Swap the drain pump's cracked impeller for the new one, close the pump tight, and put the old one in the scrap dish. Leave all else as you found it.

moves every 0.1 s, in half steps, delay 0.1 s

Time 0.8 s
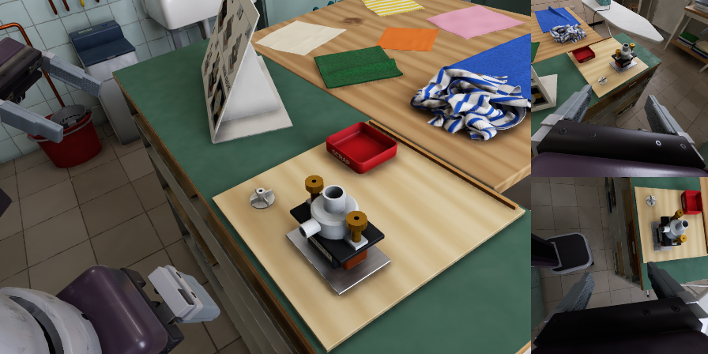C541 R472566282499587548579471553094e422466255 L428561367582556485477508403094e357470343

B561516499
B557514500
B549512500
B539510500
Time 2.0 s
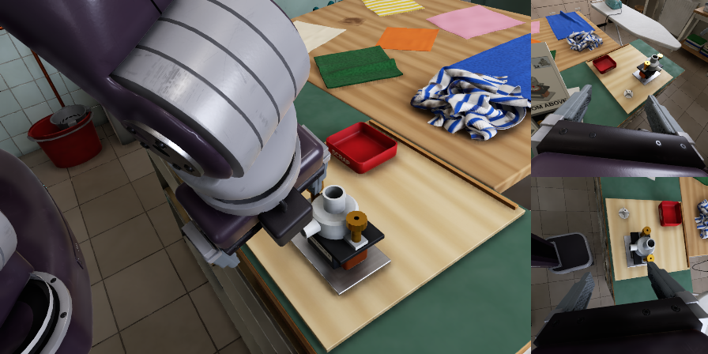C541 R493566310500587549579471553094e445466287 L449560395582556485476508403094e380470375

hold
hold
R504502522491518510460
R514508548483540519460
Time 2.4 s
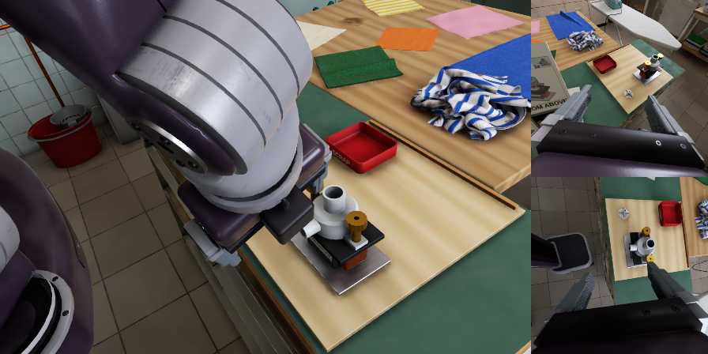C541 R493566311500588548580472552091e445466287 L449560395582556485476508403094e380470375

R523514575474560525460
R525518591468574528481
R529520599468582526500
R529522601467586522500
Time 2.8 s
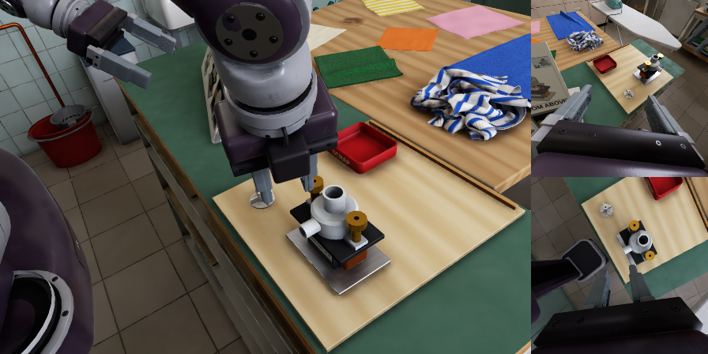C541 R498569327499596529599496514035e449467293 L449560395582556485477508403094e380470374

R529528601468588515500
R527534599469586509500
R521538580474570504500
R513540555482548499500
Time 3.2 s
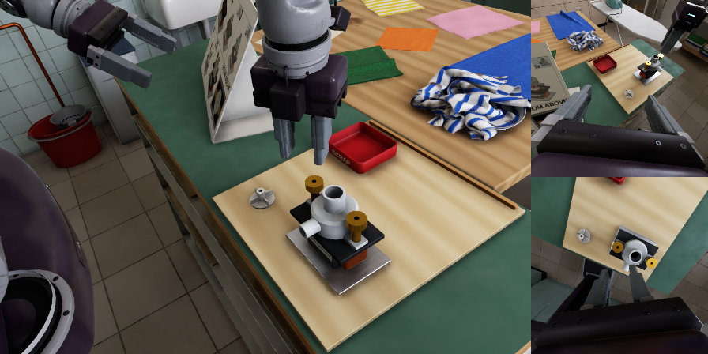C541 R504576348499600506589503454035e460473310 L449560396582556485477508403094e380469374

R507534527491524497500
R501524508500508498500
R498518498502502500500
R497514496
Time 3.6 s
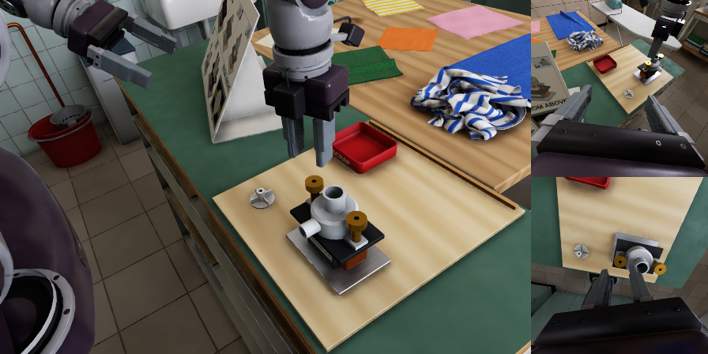C541 R506583353500600500580500440035e466479319 L449560396582556485476508403094e380469374

R500510498
R500506500
hold
hold
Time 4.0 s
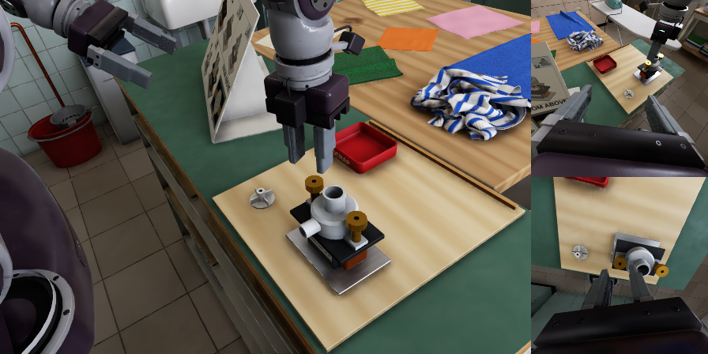C541 R506585353500600500580500440035e467480320 L449560396582556485476508403094e380470374

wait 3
R498498498
hold
hold
R500510498
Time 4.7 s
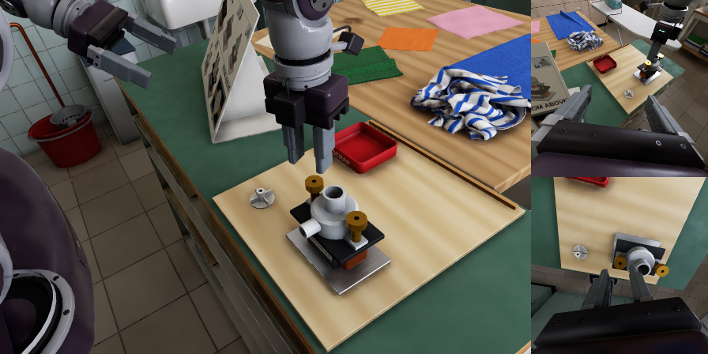C541 R506585353500600500580500440035e467480320 L449560396582556485476508403094e380470374

R502524500
R504534499
R502538500
R500536498
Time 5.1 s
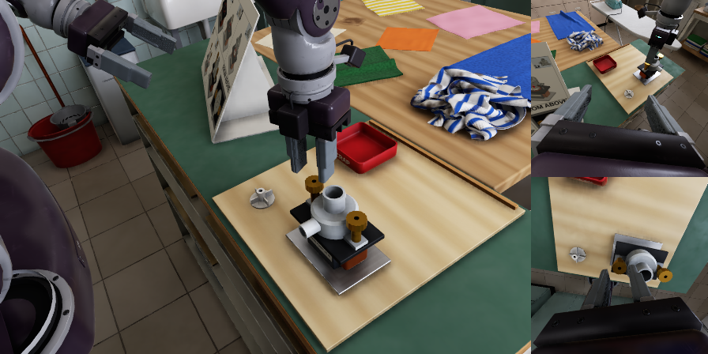C541 R506589353500600500580500440035e469483322 L449560396582556485476508403094e380470374

R498528498
R498518498
R498510498
hold
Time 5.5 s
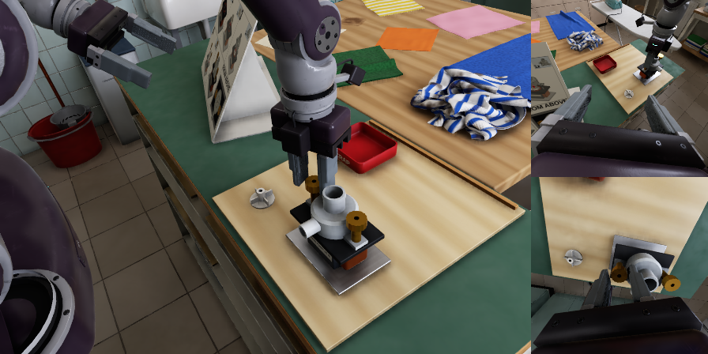C541 R506596354500600500580500440035e471486324 L449560396582556485476508403094e380469374

hold
hold
R500498498500500500465
hold
hold
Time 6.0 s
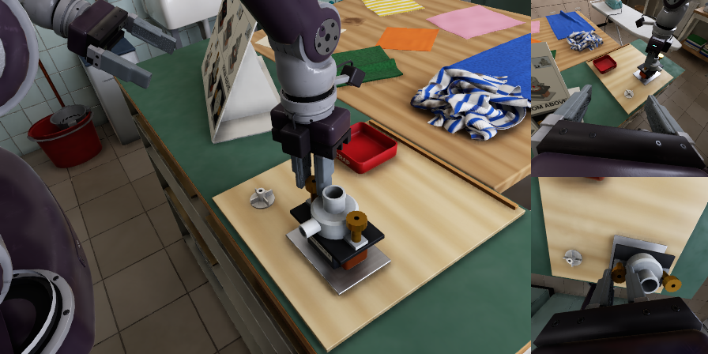C541 R506597353500600500580500440024e472486324 L449560396582556485476508403094e380469374

hold
R500498498500476500500
R500498498500430500500
R502498498502398500500
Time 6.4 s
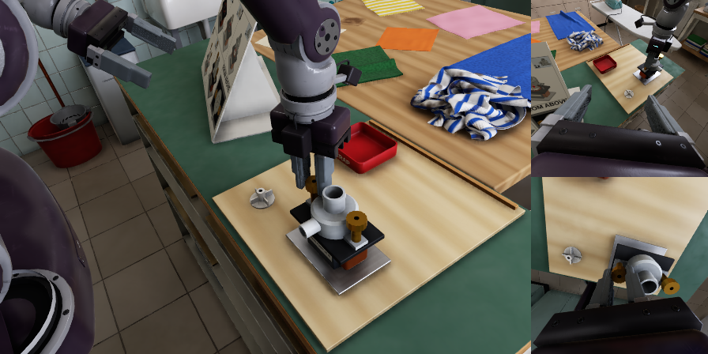C541 R506597353500600500587500451024e472486324 L449560396582556485476508403094e380470374

R502498498502388500500
R504498497502386500500
R504498499502386500500
R504498499502386500500
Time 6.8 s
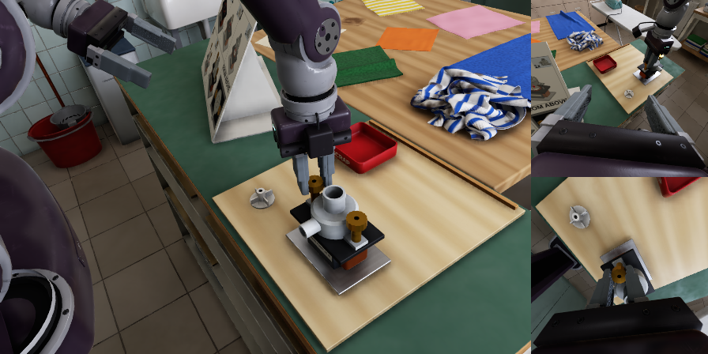C541 R507597353500600500598500520024e472486324 L449560396582556485476508403094e380470374

R504498499500386500500
R504498501500386500500
R504498501500386500500
R502498502502386500500
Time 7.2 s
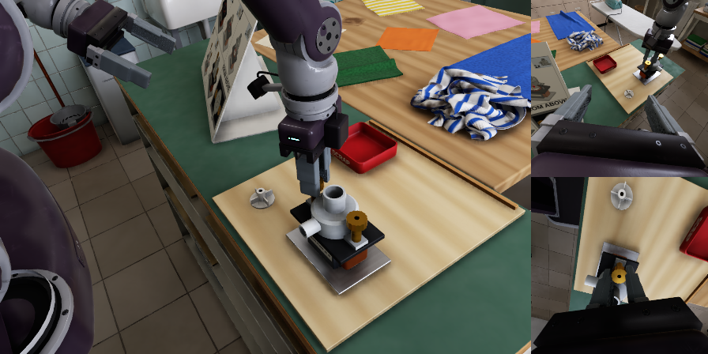C541 R507596354500600500551500586024e472487324 L449560396582556485476508403094e380470374

R502498502502386500500
R502498502500386500500
R503498504500386500500
R501498504502386500500
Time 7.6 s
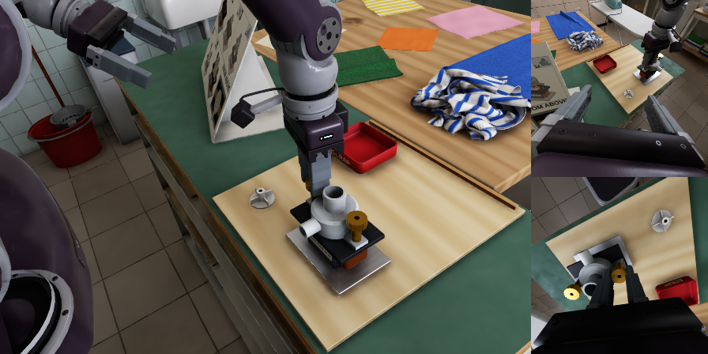C541 R507596354500600500460500592024e472487324 L449560396582556485476508403094e380470374

R500498502502386500500
R500498502502386500500
R498498502502386500500
R498498502502386500500
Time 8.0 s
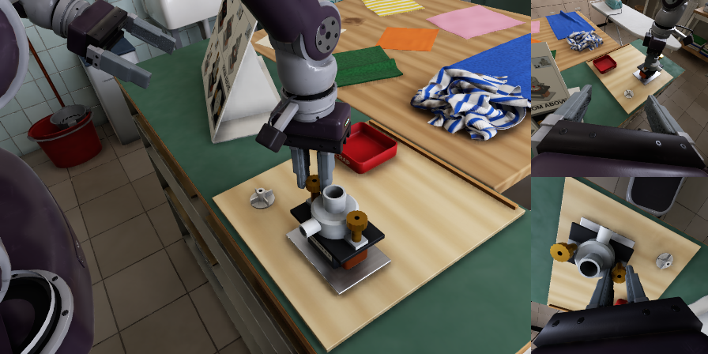C541 R507596354500600500405500532024e472487324 L449560396582556485476508403094e380470374

R498498502500386502500
R498498502500386502500
R496498501502386500500
R496498501502386500500
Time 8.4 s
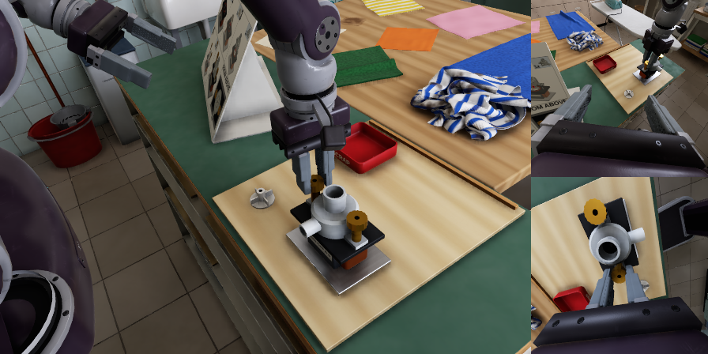C541 R506596354500600500413500451024e471487324 L449560396582556485476508403094e380470374

R498498500500386502500
R498498500500386502500
R498498498500386500500
R498498498500386500500
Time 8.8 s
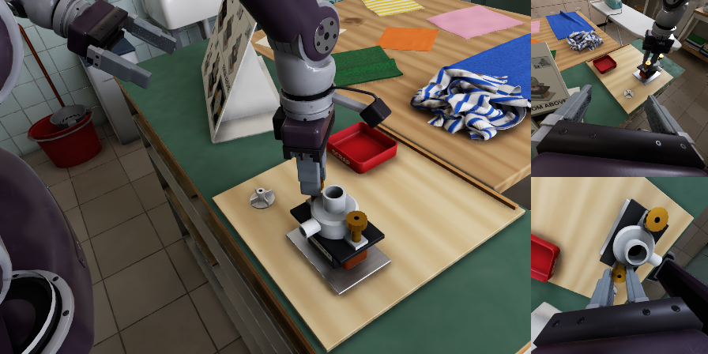C541 R506596354500600500478500402024e471487324 L449560396582556485476508403094e380470374

R498498498500386500500
R498498498500412500500
R498498498500456500500
hold
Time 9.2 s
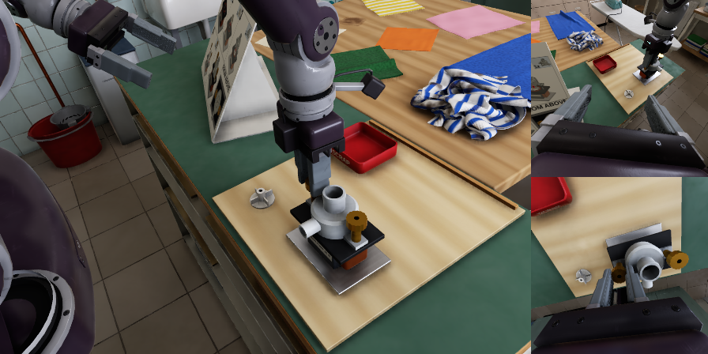C541 R506596354500600500546500411024e471487324 L449560396582556485476508403094e380470375

R498498498500498500500
hold
hold
R498498500500546500510
R498498500500594500508
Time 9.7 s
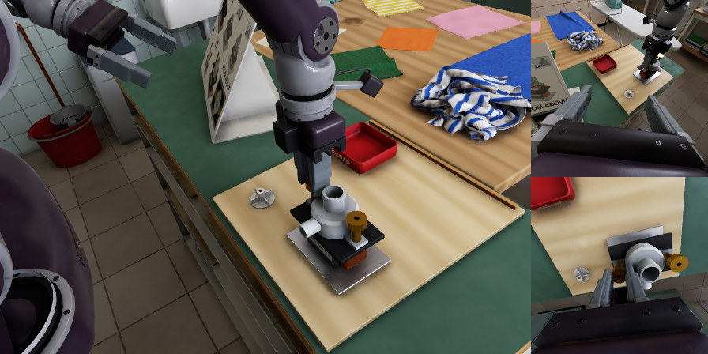C541 R506596354500600500548500412024e471486324 L449560396582556485476508403094e380469374

R498498498500614500500
R500498498500614500500
R500498498500614500500
R500498500500614500500
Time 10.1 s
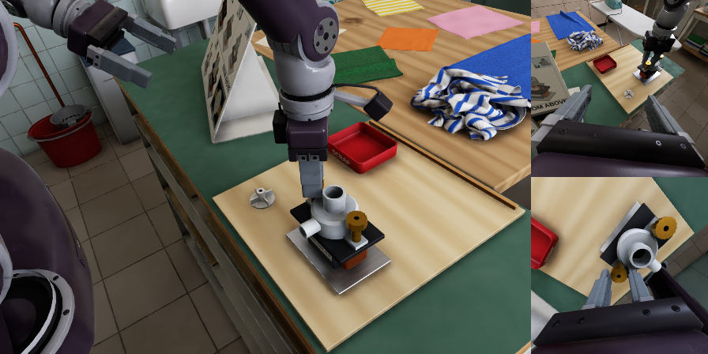C541 R506596354500600500476500403032e471487324 L449560396582556485476508403094e380469374

R500498500500614500500
R498498498500614500500
R498498498498614500500
R500498498498614500500
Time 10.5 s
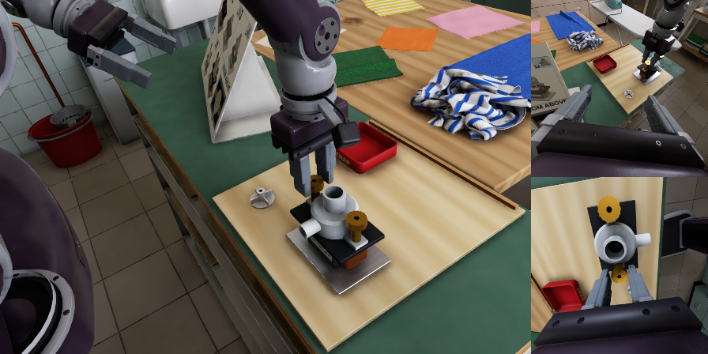C541 R506596354500600500417500444032e471487323 L449560396582556485476508403094e380469374

R500500498500614500500
R498500498500614500500
R498498498500614500500
R500498500500614500500
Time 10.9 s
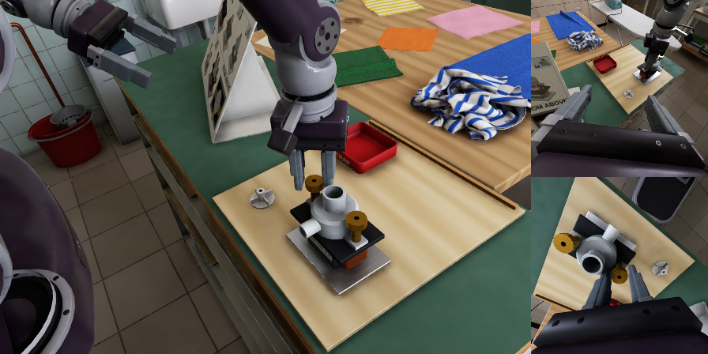C541 R506596354500600500406500534032e471487323 L449560396582556485476508403094e380470374

R500498500500614500500
R498498498500614500500
R498498498500614500500
R500498500500614500500
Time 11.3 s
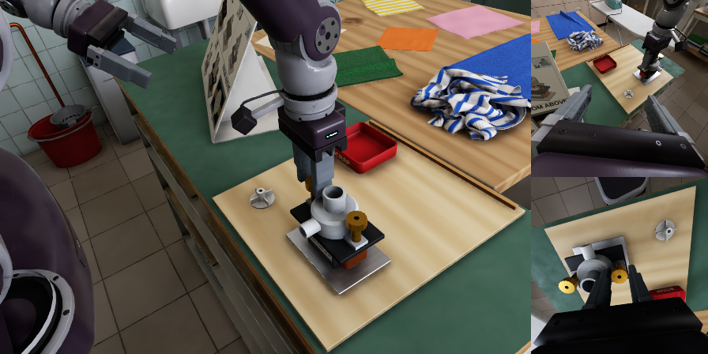C541 R506596354500600500463500593032e471487323 L449560396582556485476508403094e380469374

R500498500500614500500
R500498498500614500500
R500498498500612500500
R500498500500614500500
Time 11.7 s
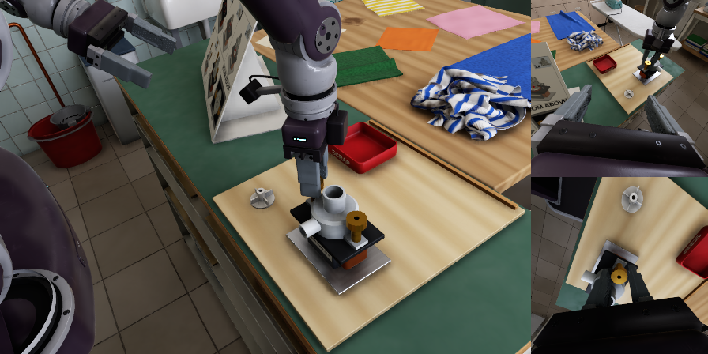C541 R507596354500600500544500590032e471487323 L449560396582556485476508403094e380470374

R498498500500614500500
R498498498498614500500
R498498498498614500500
R498498498500614498500
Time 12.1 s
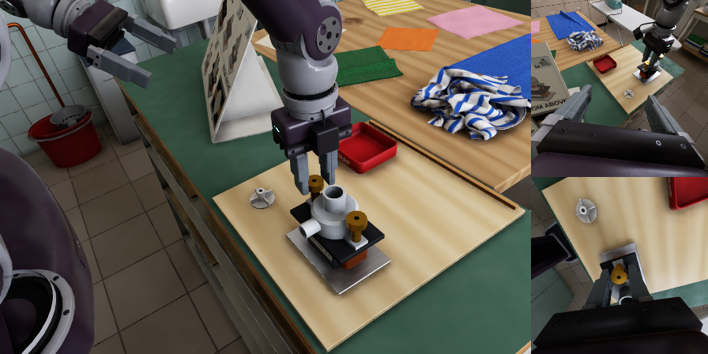C541 R507596354500600500593500538032e471487323 L449560396582556485476508403094e380469374

R500498498500614498500
R500498498500606500500
R500500498500566500500
R498500498500524500500
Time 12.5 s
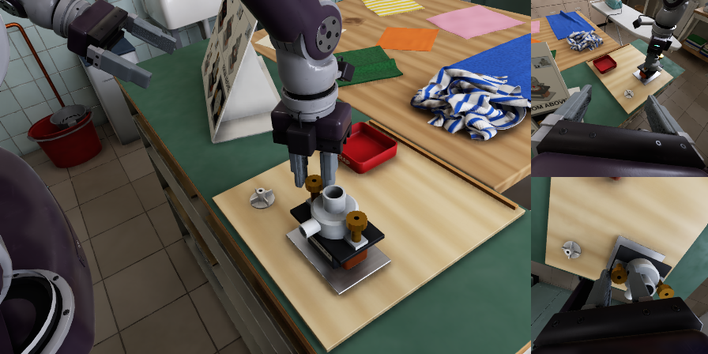C541 R507596354500600500586500449032e471487323 L449560396582556485476508403094e380469374

R498498500
hold
R500498498500500500468
hold
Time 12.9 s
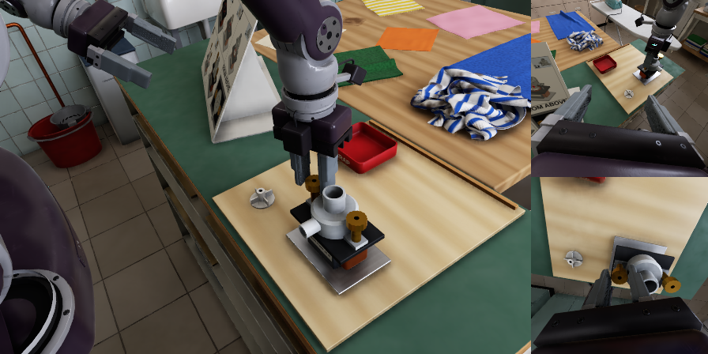C541 R507596354500600500580500440032e471487323 L449560396582556485476508403094e380469374

hold
hold
R500498498500492500500
R500498498500452500500
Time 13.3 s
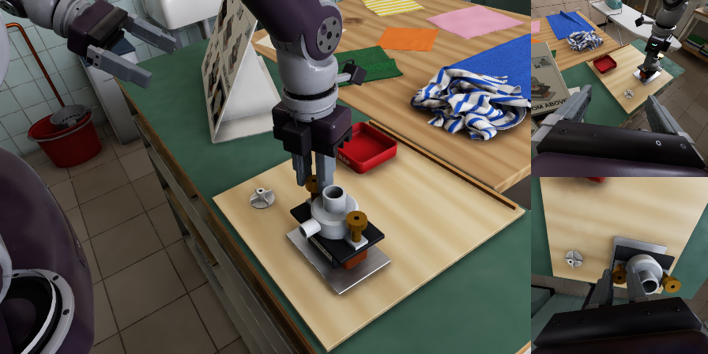C541 R507596354500600500580500440026e471487323 L449560396582556485476508403094e380470374

R500498498500412500500
R500498498502390500500
R500498498502386500500
R500498498502386500500
